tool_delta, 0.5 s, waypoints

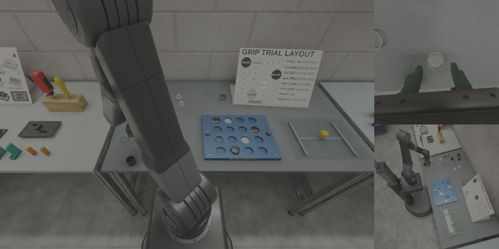R -173 605 423, 0 100 0, 100 0 1, 52. Base. Head 0 49. Camera 670, 0 75 66, 100 0 0

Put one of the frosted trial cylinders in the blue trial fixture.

R498498539500501501500 B500500500 E499500
